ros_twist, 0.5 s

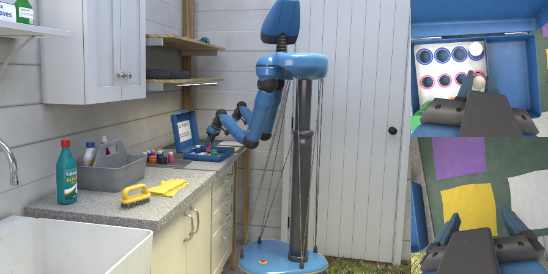R 449 -465 112, 44 0 -90, 0 -100 0, 94. L 496 -64 85, 42 -13 -90, -30 -95 0, 30. Base. Camera -253 2765 538, 26 -96 -14, -96 -26 1

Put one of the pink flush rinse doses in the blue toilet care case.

right_twist: {linear: {x: 0.000, y: 0.000, z: 0.000}, angular: {x: 0.00, y: 0.00, z: 0.00}}
right_gripper: {position: 0.094}
left_twist: {linear: {x: 0.000, y: -0.001, z: -0.011}, angular: {x: 0.00, y: 0.00, z: 0.00}}
left_gripper: {position: 0.024}
cmd_vel: {linear: {x: 0.000, y: 0.000}, angular: {z: 0.000}}
